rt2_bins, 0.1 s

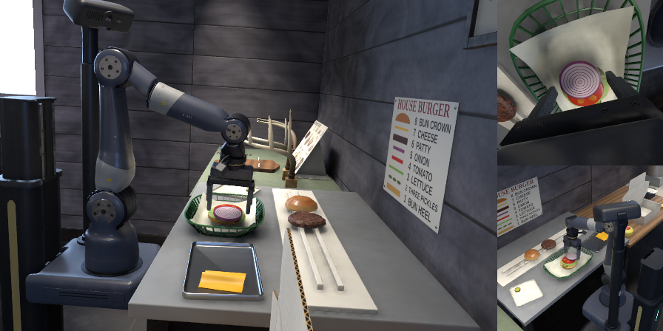R 375 21 55, -4 14 -99, -100 -3 4, 96. Base. Camera 444 -1068 391, -2 98 -19, 100 3 6

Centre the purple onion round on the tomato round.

0 128 129 126 128 128 128 33 128 128 128
